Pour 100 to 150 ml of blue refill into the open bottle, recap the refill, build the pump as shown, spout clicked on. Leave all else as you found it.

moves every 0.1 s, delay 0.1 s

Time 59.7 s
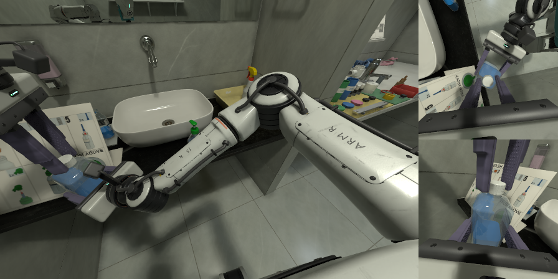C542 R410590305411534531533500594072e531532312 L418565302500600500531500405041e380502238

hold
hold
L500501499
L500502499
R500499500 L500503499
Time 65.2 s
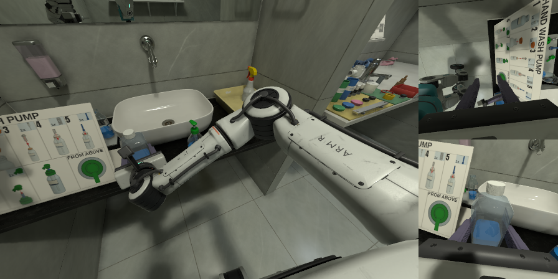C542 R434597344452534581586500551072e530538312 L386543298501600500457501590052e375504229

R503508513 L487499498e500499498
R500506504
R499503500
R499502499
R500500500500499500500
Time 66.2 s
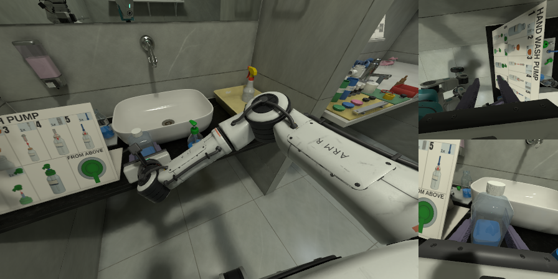C542 R435600349452534581586500551072e531541313 L381543297500600500459500591052e375503227

hold
hold
hold
hold
R501499498
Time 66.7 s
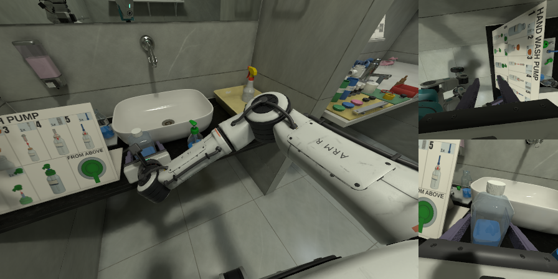C542 R435601349452535581586500551096e531541313 L381543297500600500459500591052e375503228

R504499493
R509498485
R516496475
R521494466500499500500
R524491459
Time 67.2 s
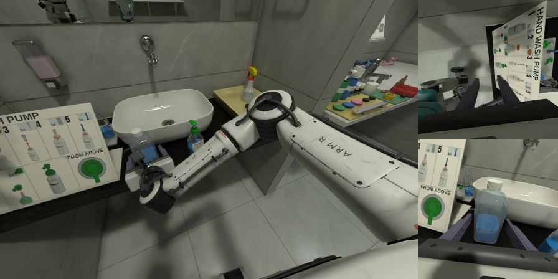C542 R441599341452535581586500551096e533541313 L381543297500600500459500591052e375503227

R523485458500495499500
R517475463498486498500e524470506
R508467471496477497500e545461508
R500464482496472495500e560459505
R494464490496469494500
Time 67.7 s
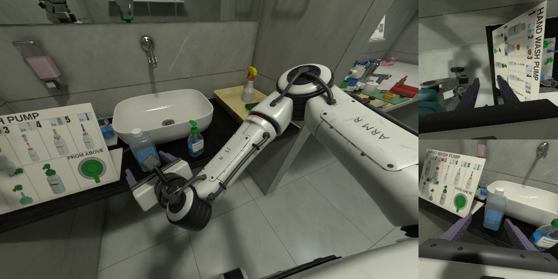C542 R449587321434540564570500572096e545530316 L381543297500600500459500591052e375503228

R492464492496469495500
R493465494497471495500
R494468497498472495500
R495468498498474495500
R496472498498478496500
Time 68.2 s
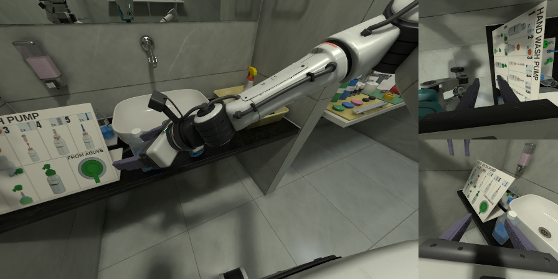C542 R446569318416550520522499598096e569505309 L381543297500600500459500591052e375503227

R497477498499483497500
R499488499500491498500
R500497499500497499500
hold
hold
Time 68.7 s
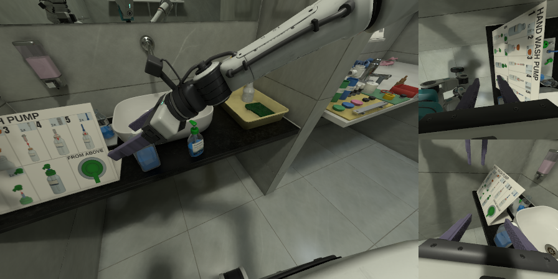C542 R445561318416554501501500600096e565488299 L381543297500600500459500591052e375503227

R499500500
B506500502
B517500505
B530500509
B541500512
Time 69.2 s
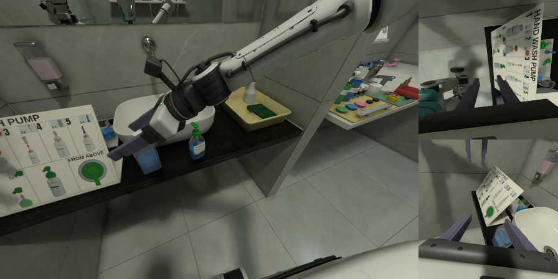C541 R445561318416554502502499600096e565488297 L381543297500600500459500591052e375503227

B549501514
B556501516
B561501518
B563501518
B562501518
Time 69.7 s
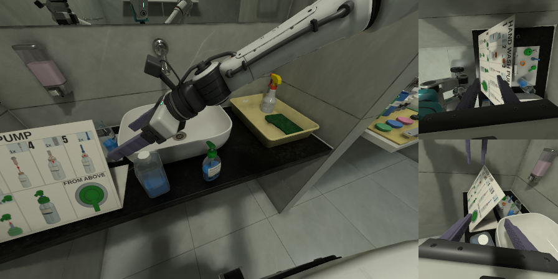C541 R445561318416554502502500600096e564488299 L381543297500600500459500591052e375503227

B560501518
B555501516
B548501514
B538501511
L500499499 B528500508
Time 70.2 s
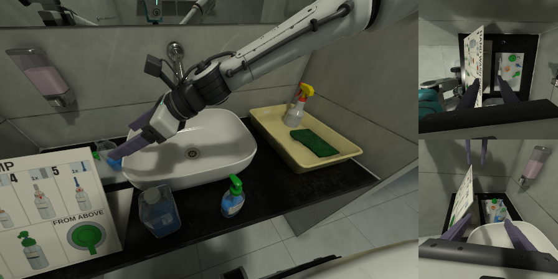C542 R445562317416554501502500600096e565488296 L381543297500600500459500591052e376503226

R501499499 B517500505
hold
hold
hold
hold
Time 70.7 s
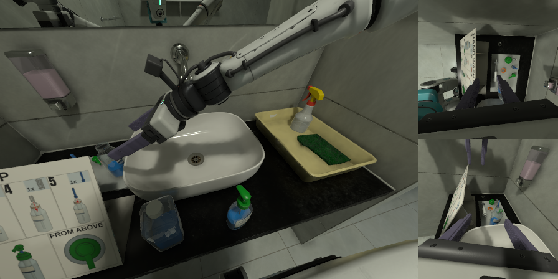C541 R445561318416554501501500600096e564488299 L381543297500600500459500591052e375503228

hold
hold
R498502502500499500500 L500508507500504500500
R496504506500498500500 L501518515500509500500
R493508509500498500500 L501531524500515500500
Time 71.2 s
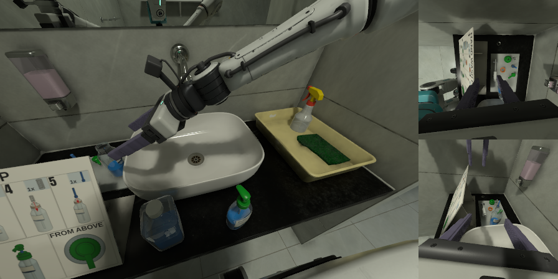C541 R444562318416554501501500600096e564488299 L381546299500600500463500593052e375504229

R491511510500497500500 L501542531500519500500
R488515513500496500500 L502550535500521500500
R485518517500496500500 L502553535501522500500e504514526
R484519518500496500500 L502556529501522500500
R485518517500496500500 L501558523501522500500
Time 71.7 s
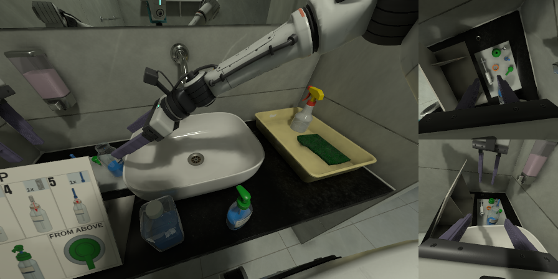C542 R439569325416554495494500600096e557495304 L382568315500600499496501600052e377510241

R488516515500497500500 L501558518501519500500
R491513512500498500500 L500555513501514500500
R493509508500498501500 L501542509501508500500
R495505505 L501527506
R498502503 L500512503
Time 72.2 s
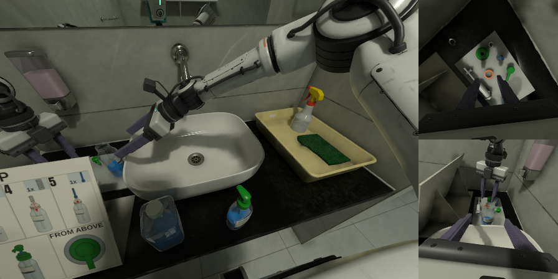C542 R432577332416553490488500599096e548504309 L383599324501600499526501596052e377522250

hold
L500500500
hold
hold
hold
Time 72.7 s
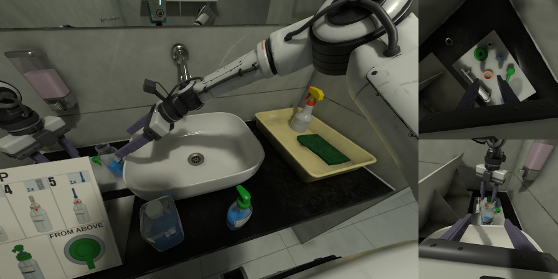C542 R432577333416553490488500599096e548505310 L383601324500600500526500597052e377524250

L499503500
L499508500
L500514499500501501500e500502501
L500518499e500503500
L500518500e500505501
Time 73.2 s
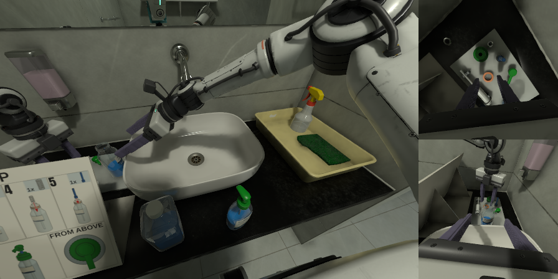C542 R432577333416553490488500599096e548505310 L382605324500600500527500596052e377524250

L500516500
L500510500
L500506500
hold
hold
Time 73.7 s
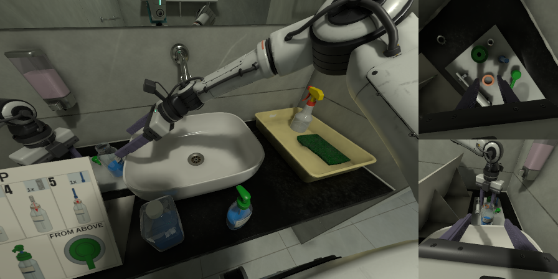C542 R432577333416553490488500599096e548505310 L382612324500600500527500596052e377527251

hold
hold
L500500500500500500460
L500500500500500500460
L500500500500500500460
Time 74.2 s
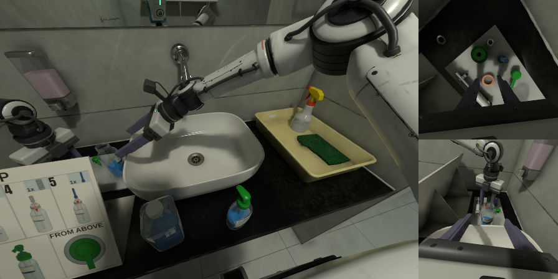C542 R432577333416553490488500599096e548505310 L382611324500600500527500596052e377527251

L500500500500500500460
L500500500500500500490
L500500500500500500490
L500499500500500500490
L500495500
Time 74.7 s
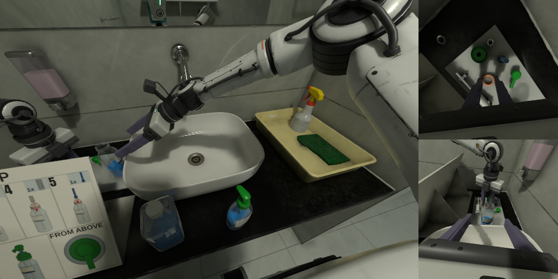C542 R432577333416553490488500599096e548505310 L382611324500600500527500596035e377527251

L501489500500499500500
L502474500500497500500
L505460501500494500500
L511448503500489499500
L519443504500485500500
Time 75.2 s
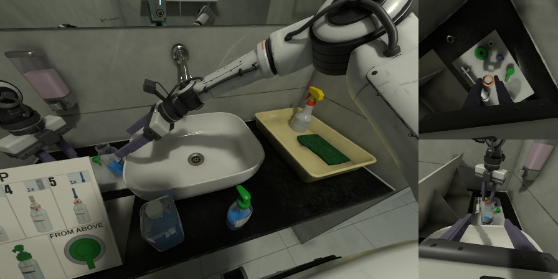C542 R432577333416553490488500599096e548505310 L383600325500600500522500598035e377523250

L527444505500482500500e513473506
L534450506499481500500e518473510
L540463508499482500500e520478514
L543477509500483500500e519484515
L536489508500487499500e515490512
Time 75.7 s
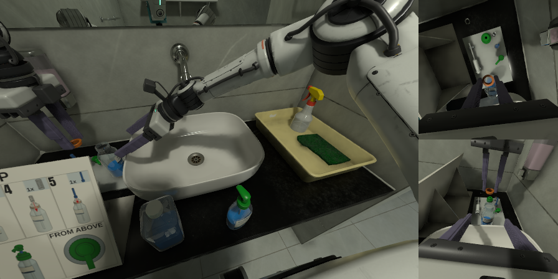C542 R432577333416553490488500599096e547505310 L402571328499600500486500599035e385509254

L526496506500492499500
L513500503
hold
hold
hold
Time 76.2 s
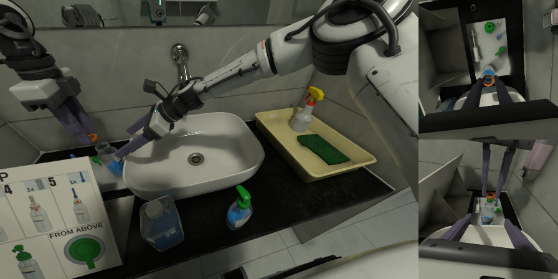C542 R432577333416553490488500599096e548505310 L411570330500600500476500597035e390506258

L503502501500499500500
L506504502
L508508502
L508510502
L505511502
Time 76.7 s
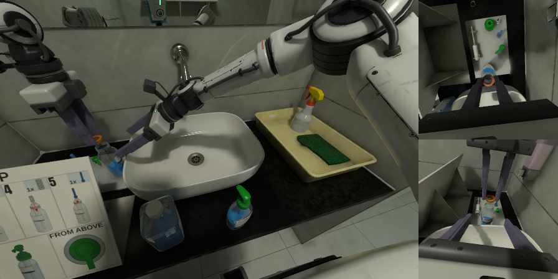C542 R432577333416553490488500599096e548505310 L413572331500600500475500597035e391507259

L502510501
L500509500
L500507500
L500505500
L500504500
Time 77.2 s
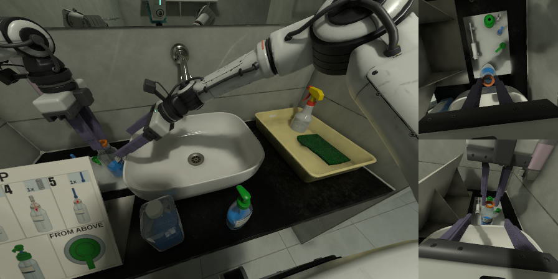C542 R432577333416553490488500599096e548505310 L415577331500600500475500597035e391509260

hold
hold
hold
hold
hold
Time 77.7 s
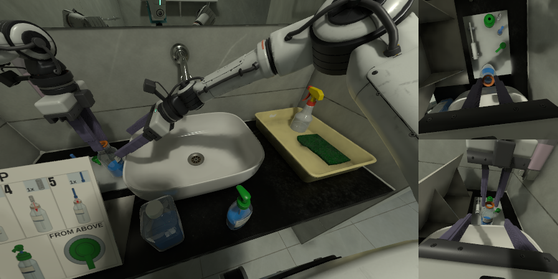C542 R432577333416553490488500599096e548505310 L415578331500600500475500597035e390509260

hold
L500500500500500500515
hold
hold
hold
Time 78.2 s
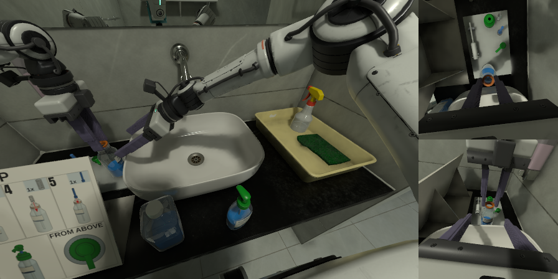C542 R432577333416553490488500599096e548505310 L415578331500600500475500597035e390509260

hold
hold
L499499500
L499496499
L498491497
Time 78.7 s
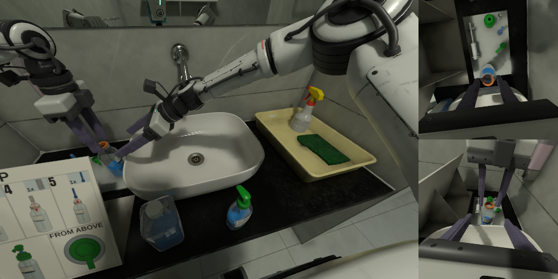C542 R432577333416553490488500599096e548505310 L415577331500600500475500597050e390509260

L491488490
L484489483
L476498475
L473510471
L478526476e480510476
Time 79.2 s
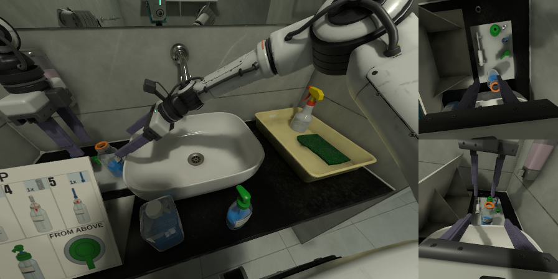C542 R432577333416553490488500599096e548505310 L406574322500600501475499597050e384508252

L485539484e486513485
L494545491
L501544497
L504533500
L504521501
